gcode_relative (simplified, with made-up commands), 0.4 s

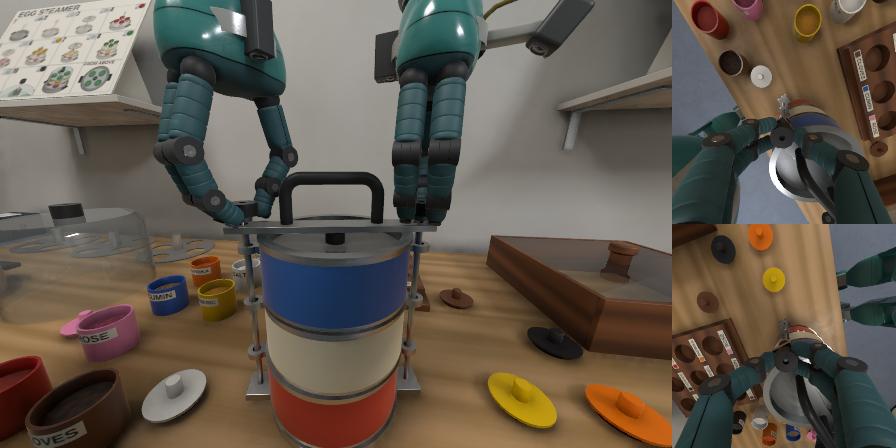R 408 -32 200, 0 0 -100, -97 24 0, 16, tips 0 -17 145, 12 16 146, -12 16 147. L 379 121 200, 0 1 -100, 88 -47 -1, 16, tips 0 17 146, 12 -15 147, -12 -17 147. Base. Head 9 14. Camera 201 14 230, 96 14 -25, 15 -99 0

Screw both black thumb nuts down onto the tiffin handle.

T1 G91 G1 X-0.1 Y0.1 Z-0.2 A-0.1 B-0.1 C-12.2 S0.6
T1 M100 (thumb) 0.0 -2.7 0.5
T1 M100 (index) 0.0 2.4 0.4
T1 M100 (middle) 0.0 3.5 1.1
T2 G91 G1 X-0.8 Y0.3 Z-0.3 A-0.1 B0.4 C-12.6 S1.4
